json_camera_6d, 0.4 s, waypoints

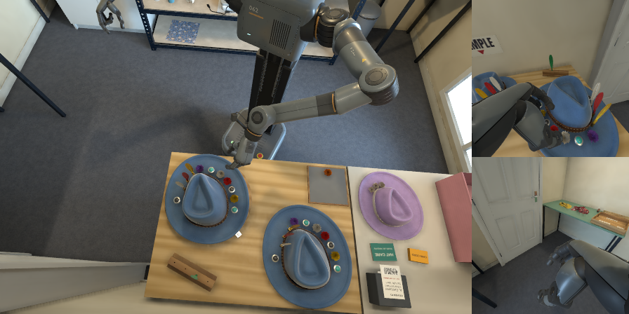R -550 -587 1133, 24 73 64, -92 37 -8, 31, tips 17 14 123, 26 79 125, 6 44 75, -13 40 67. L -23 7 971, -52 24 82, -2 -96 27, 27, tips 16 -16 123, 26 -76 125, 6 -44 75, -13 -40 66. Base. Camera 1963, 4 -39 -92
{"right": {"position": [-0.550, -0.587, 1.133], "rotation": [0.300, 0.569, -0.766, -0.924, 0.373, -0.085], "gripper": 0.031, "thumb": [0.017, 0.014, 0.123], "index": [0.026, 0.079, 0.125], "middle": [0.006, 0.044, 0.075], "ring": [-0.013, 0.040, 0.067]}, "left": {"position": [-0.023, 0.007, 0.971], "rotation": [-0.856, -0.121, -0.503, -0.020, -0.964, 0.266], "gripper": 0.027, "thumb": [0.016, -0.016, 0.123], "index": [0.026, -0.076, 0.125], "middle": [0.006, -0.044, 0.075], "ring": [-0.013, -0.040, 0.066]}, "base": [0.000, 0.000, 0.000]}

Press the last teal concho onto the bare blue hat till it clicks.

{"right": {"position": [-0.550, -0.587, 1.133], "rotation": [0.299, 0.569, -0.766, -0.924, 0.372, -0.085], "gripper": 0.031, "thumb": [0.017, 0.013, 0.123], "index": [0.026, 0.079, 0.125], "middle": [0.006, 0.044, 0.075], "ring": [-0.013, 0.040, 0.067]}, "left": {"position": [0.051, -0.026, 0.988], "rotation": [-0.852, -0.263, -0.453, 0.139, -0.947, 0.288], "gripper": 0.027, "thumb": [0.017, -0.016, 0.123], "index": [0.026, -0.077, 0.125], "middle": [0.006, -0.044, 0.074], "ring": [-0.013, -0.040, 0.066]}, "base": [0.000, 0.000, 0.000]}
